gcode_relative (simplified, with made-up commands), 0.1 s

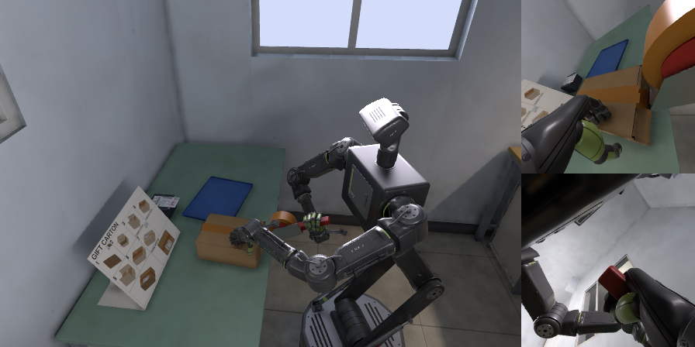R 254 1 244, 45 82 34, 4 -40 92, 0, tips 10 56 111, 19 32 102, 6 39 77, -8 26 74, -18 28 76. L 511 -89 118, 2 -3 -100, -24 97 -3, 51, tips 15 -14 124, 21 -80 126, 4 -80 125, -12 -80 122, -27 -82 110. Base. Camera 652 920 1177, -17 -81 -57, -98 21 -1

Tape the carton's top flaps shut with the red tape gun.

T1 G91 G1 X2.3 Y-0.5 Z-4.6 A-1.3 B-2.1 C0.3 S0.0
T2 G91 G1 X0.0 Y0.0 Z0.0 A0.0 B0.0 C0.0 S55.4
